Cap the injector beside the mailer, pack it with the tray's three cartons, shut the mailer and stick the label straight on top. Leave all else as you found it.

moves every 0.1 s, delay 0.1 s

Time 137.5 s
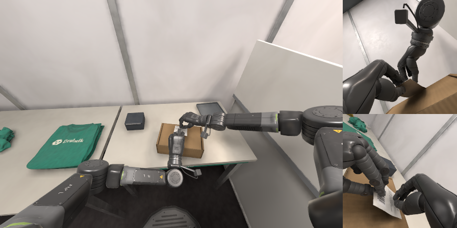C543 R517631363465591523425458550000t515541624i524550625m506551625r490541560l479540555e607560300 L514627346512539591495592461000t515460624i524450625m506448625r490458556l478458551e431611286

R500509498
Rt501507498i499495499m500497499
Rt501511496i498492497m500494497r500501499l500500499
Rr500501498l500501498
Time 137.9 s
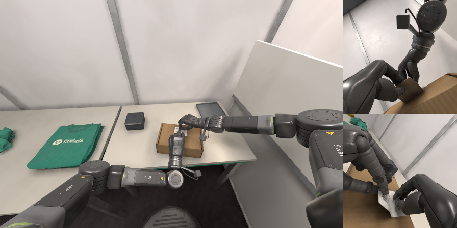C543 R516635363464590524424457549000t515544623i524551626m506552625r490541560l479540555e606563301 L514628346511538592495592462000t515460624i524450625m506449625r490458556l478458551e430612287

Rt501510496r500501497
Rl500501498 Lt501495498i499503499m500502499
Rt501509496i498493497m499495497r499501498l500501498 Lt499500500i500501500m500501500
Rr499501498 Lt500501500i500499500m500499500
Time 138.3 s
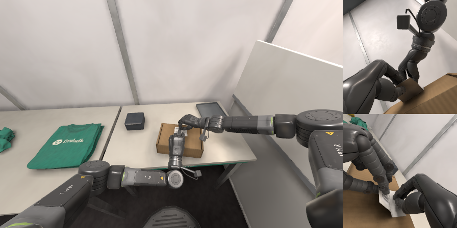C543 R516635363464590523424457549000t515546623i524551626m506551625r490542558l479541552e606563301 L514628346512538592495592462000t515461624i524449626m506449625r490458556l478458551e430612286

Rt501508496i498494497 Lt500502500i500498500m500498500
Ri498494498 Lt500502500i500496500m500497500
Rm499496498 Lt500503500m500496500
Rt501507497 Lt500509500i500489500m500491500r500500503l500501501
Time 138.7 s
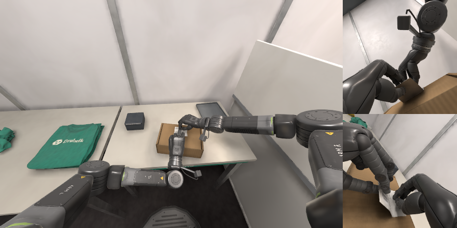C543 R516635363464590523424457549000t515546622i525551625m506551624r490543556l478542551e606563301 L514628346512538592495592462000t515463624i524447626m506447625r490458556l478458551e430611286

Lt500512500i500490500m500490501r500501504l501503503
Lt501512500r501503505l501502505
Rt501507497 Lr500501506l501501503
Ri497494497m501496498 Lm500499500l500500502
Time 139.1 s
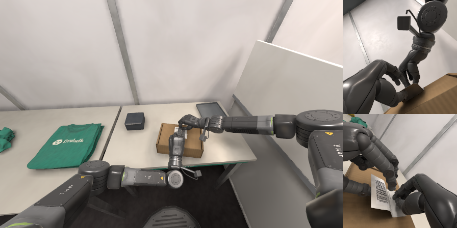C543 R516635363464590523424457549000t515547621i525550626m505551624r490543556l478542551e606564301 L514628346512538592495592462022t515473624i524437626m506437625r490459560l479461554e430611286

Lr500499503l500500502
L498499496r500500502
Rt501508498i497493497m500495498 L497499489t500499500r500500502
L497499483t500498500l501500502
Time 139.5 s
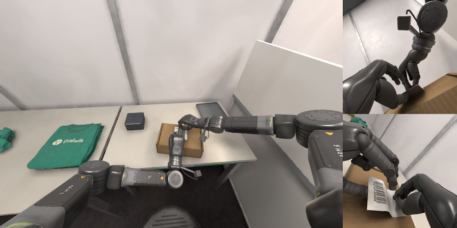C543 R516635363464590523424457549000t515547621i524551625m506551624r490543556l478542551e606564301 L514628345512538592495592462026t515477624i524436626m506436626r490459565l478461557e430612286

L497498480t499496500
L494497480t499495500
R499502500 L490495479l500500501e490501497
R504501495 L480490480t500497500e480497498
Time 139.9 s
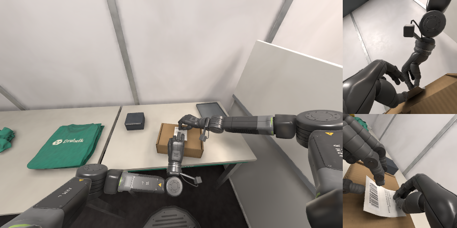C543 R516635363464590523424457549000t515548622i524552626m506551625r490543556l478542551e606564301 L512627338512538592495592462023t515474624i524436626m506436625r490459566l479461559e428613284

R512501487 L467483484499501500500e465490497
R514502478 L456480489495503501500e450480495
R508502471 L453479495491506502500e441469495
R501502468 L455482500488509504500e438461493
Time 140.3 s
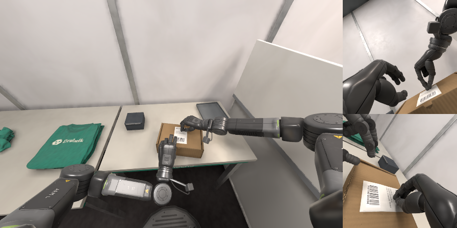C543 R520635359464590523424457549000t515548622i524552626m506552625r490543556l478542551e611565297 L501622331513541590494591459020t515471624i524436626m506436625r490459566l479461560e415609282

R497502467 L459486503486511504500e441456490
R495502468 L461487504485511504500e446453486
R493502470 L464488504485510504500e451452482
R487502477 L468490504486509503500e459456480
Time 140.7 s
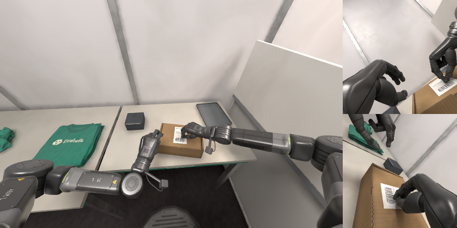C543 R519636347464590523424457549000t515548622i524552626m506552625r490543556l478542551e618577286 L484617332522558578482581445020t515471624i524436626m506436625r490459566l479461560e391592279

R478501488 L475492503489508502500e470463482
R474501501 L483495502493505502500e482477487
R478500513 L492497502
R488500523
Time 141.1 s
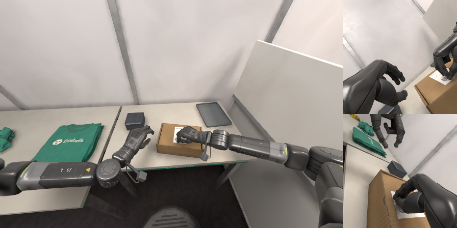C543 R512636341464590523424457549000t515548622i524552626m506551625r490543556l478542551e615585285 L474614333527570565473571435020t515471624i524436626m506436625r490459566l479461560e378577272

R497500528
R503500530
R505500531
R506499532
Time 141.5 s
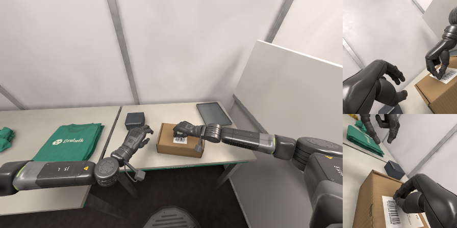C543 R509635351464590523424457549000t515548622i524552626m506551625r490543556l478542551e611582292 L474614333527571565472570435020t515471624i524436626m506436625r490459566l479461560e378577271

R506497533
R510485526
R516467514
R521452501
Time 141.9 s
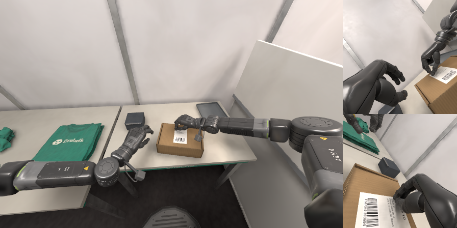C543 R511633363464591523424457549000t515548622i524552626m506551625r490543556l478542551e605567301 L474614333527571565472570435020t515471624i524436626m506436625r490459566l479461560e378577271

R525448493
R524454491
R520463492e501450487
R512477494e501470490
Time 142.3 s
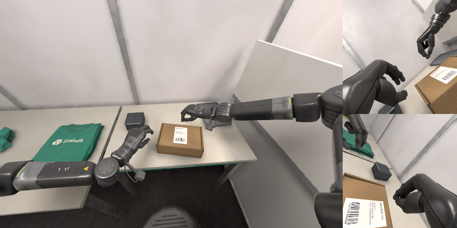C543 R521614363464590524424457549000t515547622i524552626m506551625r490543556l478542551e607540299 L474614333527571565472571435020t515471624i524436626m506436625r490459566l479461560e378577271

R505489497e501488495
Rt501500500i499495499m500498499r500501498l500501499
Rt500497501i500497500m500499500r500500501l500499500
R500499499t500497500m500500499r500499502l501499502
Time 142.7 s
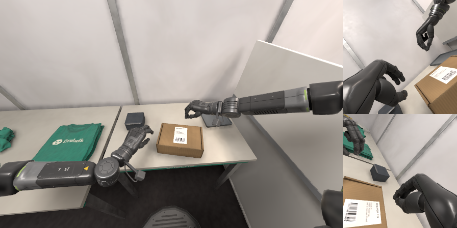C543 R524609361464590523424457549000t515547622i524552626m506551625r490543556l478542551e608532296 L474614333527571565472570435020t515471624i524436626m506436625r490459566l479461560e378577271

Rm500499500r500499504l501498503
Rr500499503l501499503
hold
Rt500501500 L501499498
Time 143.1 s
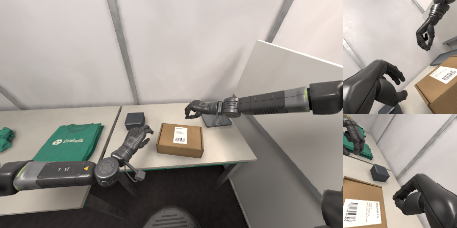C543 R524609361464590523424457549000t515544623i524550626m506551625r490542559l479541554e608532296 L474614333527571565472570435020t515471624i524436626m506436625r490459566l479461560e378577271

Rr500500501l500500501
hold
Ri500500499
Rt499500500
R500498499i500501500m500501500
R498493498t499496500i501505501m500505500r500499501l501500501
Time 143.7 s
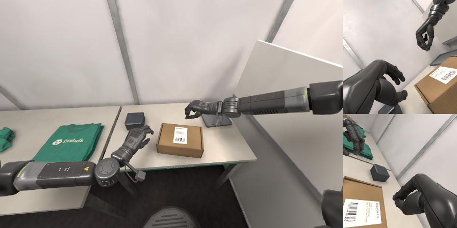C543 R524609361464591523424457549000t515543623i524549625m506551625r490542560l478540555e608532296 L474614333527571565472570435020t515471624i524436626m506436625r490459566l479461560e378577271

R496486496t499487501i502513502m500512501r500498503l501499503e500493497
R495483495t500482501i502515501m500516501r500498504l500499504e500491496
R495482495i501518501l500498503e499489496
R495482496i500513500m500507500r500500502l500500502e498487496
